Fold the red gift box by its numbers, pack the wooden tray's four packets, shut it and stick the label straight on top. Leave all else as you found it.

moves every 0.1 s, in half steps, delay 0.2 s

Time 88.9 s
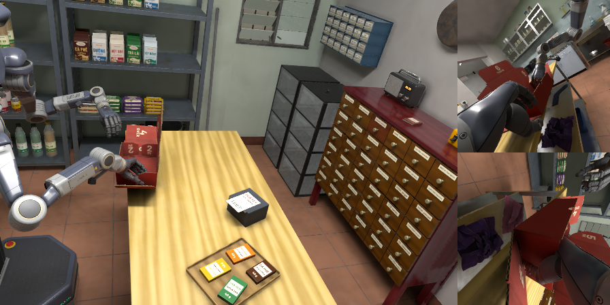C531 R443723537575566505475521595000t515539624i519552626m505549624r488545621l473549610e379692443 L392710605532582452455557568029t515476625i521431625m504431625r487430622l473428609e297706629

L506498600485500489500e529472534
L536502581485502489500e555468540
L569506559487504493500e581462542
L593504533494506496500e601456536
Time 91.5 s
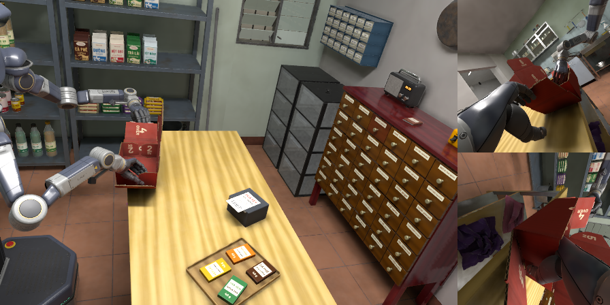C531 R443723537575566504475522595000t515538624i520552626m504549624r488545620l473549610e379692443 L423707621533573440466569564063t515492625i521414626m504414625r487413622l473414609e331689642

L508470445506522504500l499499500e540470499
L509484441498520500500e535484489
Rt500525489m500499500 L509496437492516497500m500498500e533502479
L509506437496512498500m500497500e525508480
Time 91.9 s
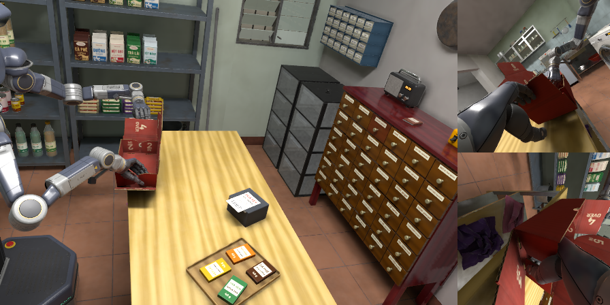C531 R443723537575566504475522595000t516538624i520553626m504549624r489544620l473549610e379692443 L425700610521578441474563574064t515493625i521414626m504415625r487412622l473411609e338683643

Rt499525489m500501501r500501500 L507514437504508502500e519506484
Rt498525489i500481491m500497498 L505520439516504503500m500494500e513502491
L505528441524504504500e512496495
Rt501526488i501482492 L504540444531504508500i501493500m501495500
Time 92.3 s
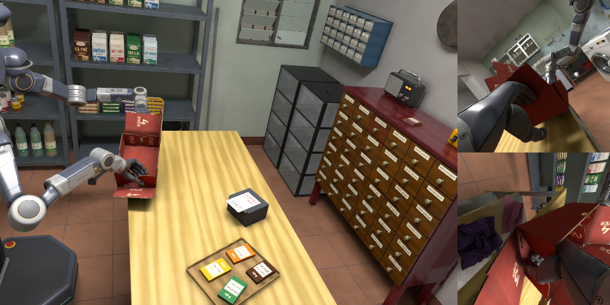C531 R443723537575566506475520595000t517538624i520554626m504548624r489544620l473549610e378692442 L427700598516576437481565574062t515493625i521416625m504417625r487412622l472411609e342684639

L502552448537504509500i501490501m502493501
L499560458539506509500i501487501m502491501
L498558470539508507500i501486500m502489500
L500550478541510507500i501487499m501487500
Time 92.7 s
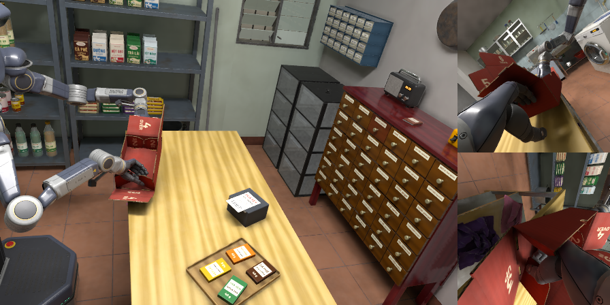C531 R444722536576565508474519595000t518538624i516554626m504546623r489544620l473549610e377692441 L428706592512587452477550584058t515493625i520421625m503418625r487412622l472411609e344683639

L501542482543510509500i501487499m500485500e534464497
L501538482545508511500i500489499m499483501e534458497
L501534484543504509500m499483501e532464496
L501522484529502506500i499497500m498485500
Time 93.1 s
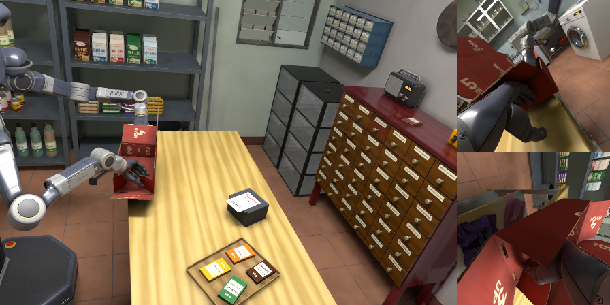C531 R445723535576565503477523595000t521536624i517552625m504545622r489544620l473549610e379692442 L427716592506597475480526595062t515493625i522412625m506420625r487412622l472411609e347679640

Li499506501
Li499508501m497490498
L503504486i500507500
L503504486508500501500i500504500m497491497
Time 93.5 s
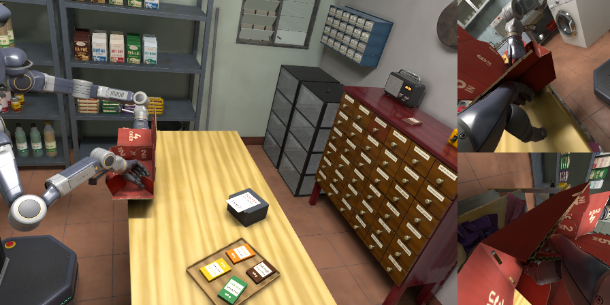C531 R445723535576565501478523595000t521534625i517551625m504545622r489544620l473549610e379692443 L427721592502600491481509598070t515493625i521406625m506411627r487412622l472411609e350675640

Lm496492497
hold
L503502484506500504500m496492498
Lm495491498
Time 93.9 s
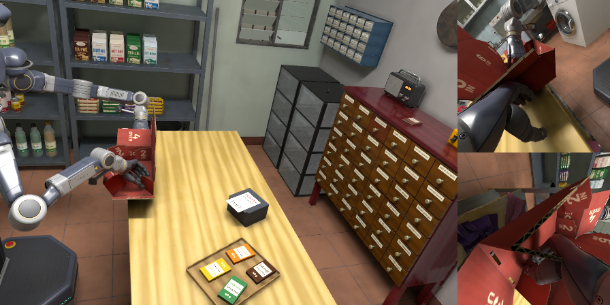C531 R445723535576565501478524595000t522534625i517551625m504545622r489544620l473549610e379692443 L427721593503600492482508598066t515493625i521413626m506412626r487412622l472411609e350675640

R485502515 L501502488t500497500i500503500m497499500r500504500l500503500
R487502507 L498502506t500489500i500511500m499511500r500512500l500510500
R488502499 L494500527t500489500i500511500m500512500l500510500
R493502488 L491498541t500489500i500511500m500512500r500512500l500510499
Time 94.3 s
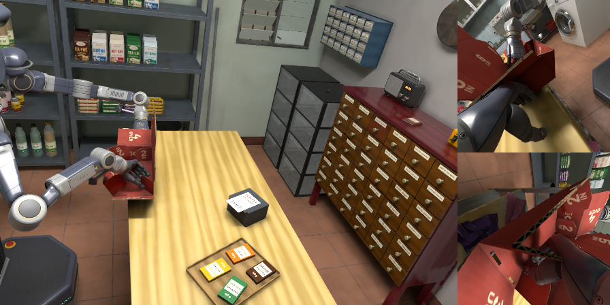C531 R445723535576565501478524595000t522534625i517551625m504545622r489544620l473549610e379692443 L427721593502600492482508598064t515493625i521414626m504413625r487413622l472412610e350675640

R502502480t499525489i503483493m500499499r500501500 L490498549t500490500m500505500r500506500l500504500
R506502477 L488498551t500497500i500506500m500505500r500506500l500504500e491490511
R506502475t500523490m501496497 L488498549t500497500l500504500e487488513
R508504473 L490498549t500498499i500503499m500501500
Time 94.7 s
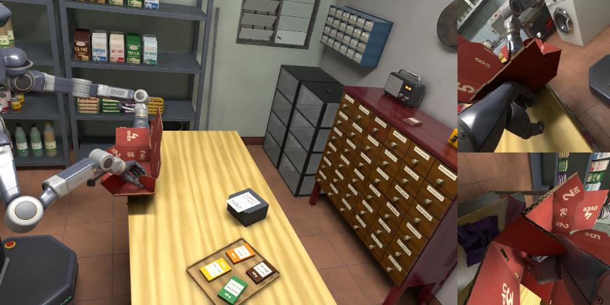C531 R444723533575566504476522594000t519539623i517552625m504547623r489545620l473549610e377692440 L425721600501600494482506598037t515480625i521427626m504427625r487427622l473424609e348674641

R508506471 L490498547t500491498i500505499m500502499
R510506471 L490496547t501488497i500506498m500503499
R508506473e493490485 L489498543t500499500i500500501m500501500
R509508481 L494498527t500505501i500496501
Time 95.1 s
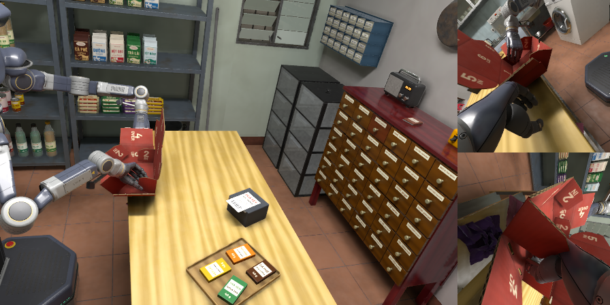C531 R444723529575567504475522594000t520539624i518552625m505547623r489545620l473549610e375690438 L423721611501600495482506598029t515475624i521432625m504430625r487431622l473428609e345672644

Rt501523490
R506508494500500498500 Li500498500
R506508494
hold
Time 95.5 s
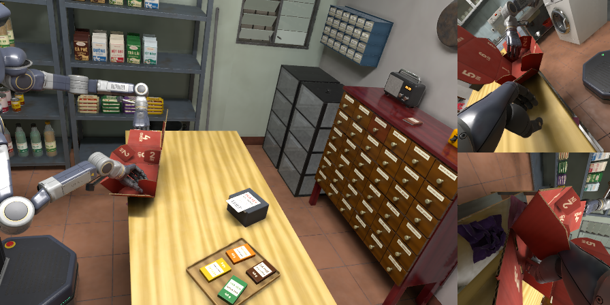C531 R445722526574567504475522594000t520539624i518552625m505547622r489545620l473549610e375689436 L421720618501600495482506598028t515474624i521431626m504431625r487431622l473428609e344672645

hold
hold
Rt502523490m500495497
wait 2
R508506495500500504500 L453492494492488497500
R510502495499500510500 L407484485483476493500e374548536
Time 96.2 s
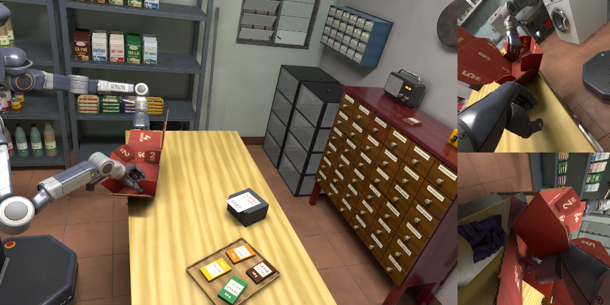C531 R445722526574567504475522594000t520539624i518551625m506547622r489545620l473549610e375689435 L422720617501600495482505598029t515475624i521431625m504431625r487431622l473428609e344672645

R510496495499500512500 L386480483479470492500e352554526
R506492498499502514500 L388480479479470494500e354554503
R506492498499502514500 L399480466479472494500e366556480
R508494499499500516500t503523489 L414482447481474493500e383556463
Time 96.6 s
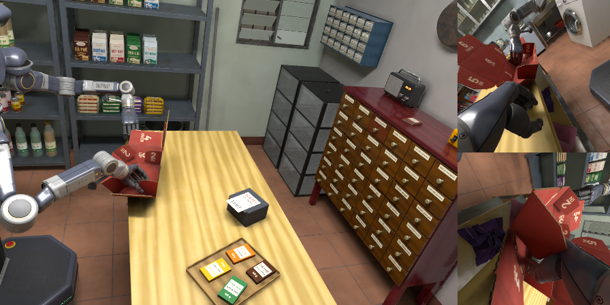C531 R446722525569572504473520594000t521539624i518551625m506547622r489545620l473549610e378686436 L406718615507599486468516593029t515475624i521431625m504431625r487431622l473428609e322680650

R508492497499500516500 L448480420486478495500e425546462
R506492498499500514500 L478480399490482497500e467534468
R510494499499498512500t503523490i501483492m499494497 L493484390492484497500e490528475
R514496501499496510500 L497484390492486495500e500526478
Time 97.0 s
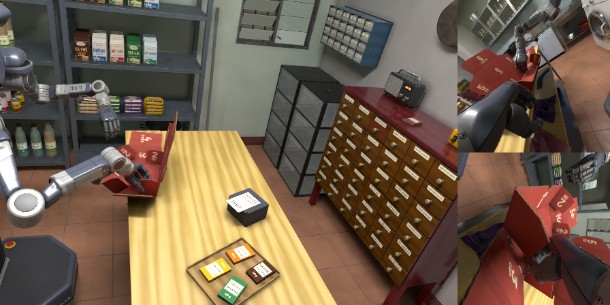C531 R447721525560580503471518594000t521539624i518551625m506547622r489545620l473549610e383682438 L389713603516595475451530582029t515475624i521431625m504431625r487431622l473428609e297692643

R516498499498494506500 L501486390494488494500e515524483
R518500501500492502500i498481490m501497499 L503490389494488496500
R520502500500490500500 L506498391496492498500
R520502500500492500500 L510502391498494498500
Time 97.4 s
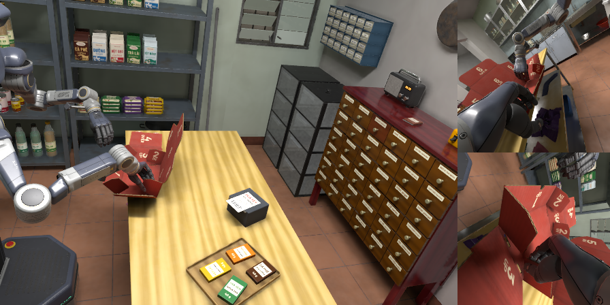C531 R449720526553584504467516593000t524539624i522551625m504545621r489545620l473549610e387679440 L389710579522593472443536574029t515475624i521431625m504431625r487431622l473428609e297697639

R514502499500496500500 L512506391
L512508391500496500500
L512514393500494500500
L512522397500492500500
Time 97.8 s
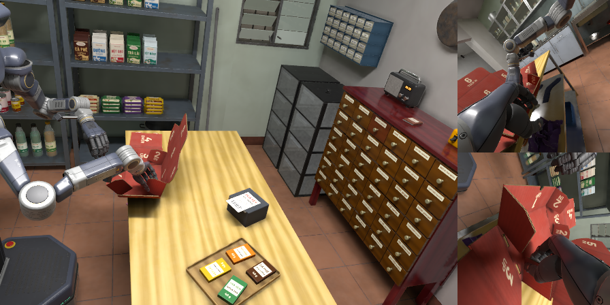C531 R453720526553585507462516591000t523539624i520551625m505545622r489545620l473549610e389679443 L391710554524593471440538571029t515475624i521431625m504431625r487431622l473428609e309704633

L511538403500490498500
L509552415500490498500
L504538450
L503514486500496500500
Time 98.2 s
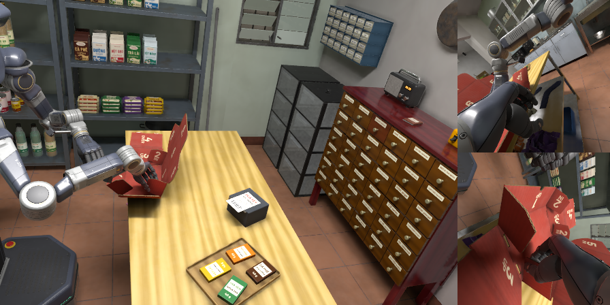C531 R453720526553585507462516591000t523539624i520551625m505545622r489545620l473549610e389679443 L394715531525593472437538568029t515475624i521431625m504431625r487431622l473428609e321713618

hold
hold
L498500502
L498500500
